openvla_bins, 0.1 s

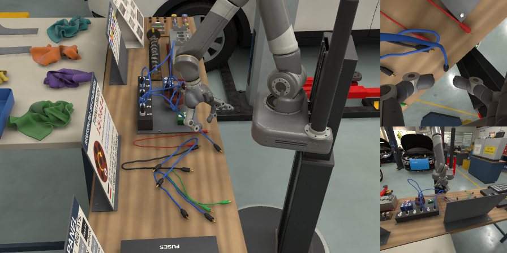R 58 -7 1801, 25 84 49, 73 -50 47, 30, tips 0 -28 158, 30 120 161, 0 26 160, -30 124 157. Base. Camera 1171, 3 -80 -60

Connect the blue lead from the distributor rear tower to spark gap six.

132 129 118 125 131 128 50 128 128 128 128 128 128 128 128 128 128 128 128 128 128 128
